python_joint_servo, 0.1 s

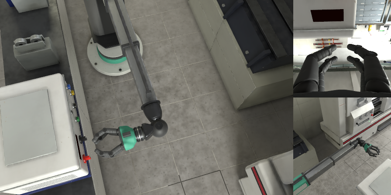R joints -2 256 258 -89 -91 0, 1046 -213 1006, 1 -100 -1, 100 1 0, 26, tips 18 -21 146, 18 21 147, -18 21 147, -18 -21 147. Torso joints 680. Camera 1322 -99 2048, -37 11 -92, 27 96 0
arm.servo_j([-0.034, 0.256, 0.258, -1.556, -1.591, -0.002])
arm.gripper.move(0.026)
arm.move_thumb(0.018, -0.021, 0.146)
arm.move_index(0.018, 0.021, 0.147)
arm.move_middle(-0.018, 0.021, 0.147)
arm.move_ring(-0.018, -0.021, 0.147)
torso.move(0.680)

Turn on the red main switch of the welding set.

arm.servo_j([-0.034, 0.256, 0.258, -1.569, -1.591, -0.002])
arm.move_index(0.018, 0.021, 0.146)
arm.move_middle(-0.018, 0.021, 0.146)
arm.move_ring(-0.018, -0.021, 0.146)
torso.move(0.652)
